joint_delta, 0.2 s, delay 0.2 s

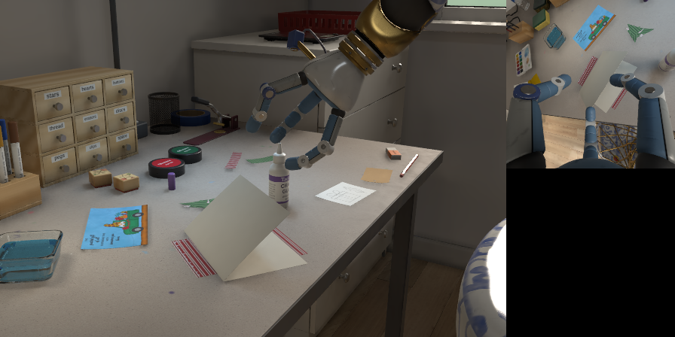R joints 143 2 25 135 66 37 47, -2 -407 168, 32 -59 -74, -66 42 -62, 67, tips 0 -41 146, 36 20 147, -36 21 146. Torso joints 409. Camera 669 -45 379, -82 -48 -32, -51 86 0

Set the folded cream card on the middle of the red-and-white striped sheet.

R498471489478439535571501t500500500i500500500m500500500
